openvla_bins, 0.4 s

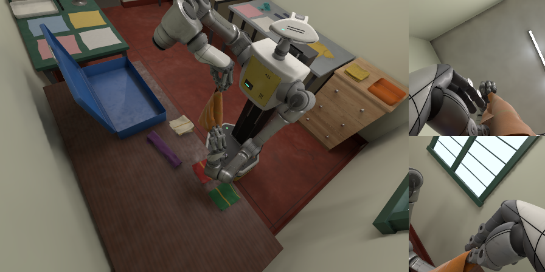R 59 -171 633, 10 63 77, 90 28 -34, 0, tips 17 43 135, 26 55 136, 7 53 136, -11 46 60. L 41 -30 777, -27 -96 -13, -35 -2 93, 27, tips 15 -29 134, 26 -72 136, 7 -72 136, -11 -44 72. Base. Camera 1776, 14 -53 -84

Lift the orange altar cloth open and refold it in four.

128 128 128 128 128 128 0 128 128 128 128 128 128 128 128 128 128 128 128 128 126 124 128 128 128 66 128 128 128 128 128 128 128 128 128 128 128 128 128 128 128
